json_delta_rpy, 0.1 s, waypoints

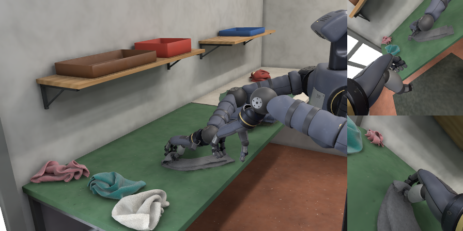R 686 -36 27, 39 -19 -90, 81 -39 44, 1, tips 17 46 120, 19 64 126, 4 61 126, -13 53 122, -28 55 109. L 459 289 193, 0 0 -100, -82 58 0, 52, tips 15 -13 124, 21 -80 125, 4 -80 125, -13 -81 122, -27 -83 109. Base. Camera 548 1229 647, 9 -94 -32, -100 -7 -5

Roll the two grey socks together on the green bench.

{"right": {"position": {"x": -0.1, "y": 0.0, "z": 0.0}, "rotation": {"roll": 0.7, "pitch": 1.2, "yaw": -0.5}, "grip": 0.00, "thumb": {"thumb_x": 4.4, "thumb_y": 30.8, "thumb_z": -19.6}, "index": {"index_x": 0.6, "index_y": -28.6, "index_z": -12.3}, "middle": {"middle_x": 0.7, "middle_y": -14.5, "middle_z": -6.8}, "ring": {"ring_x": 0.1, "ring_y": 1.4, "ring_z": -0.2}, "little": {"little_x": 0.1, "little_y": 0.0, "little_z": 0.0}}, "left": {"position": {"x": -0.1, "y": -0.2, "z": 0.0}, "rotation": {"roll": 0.4, "pitch": -0.3, "yaw": 0.3}, "grip": 0.53, "thumb": {"thumb_x": 0.0, "thumb_y": -0.2, "thumb_z": 0.0}, "index": {"index_x": 0.0, "index_y": 0.3, "index_z": 0.0}, "middle": {"middle_x": 0.1, "middle_y": 0.8, "middle_z": 0.0}, "ring": {"ring_x": 0.0, "ring_y": -0.2, "ring_z": 0.0}, "little": {"little_x": 0.1, "little_y": 0.0, "little_z": 0.0}}, "base": {"forward": 1.2, "left": 0.0, "turn_left": 0.0}}
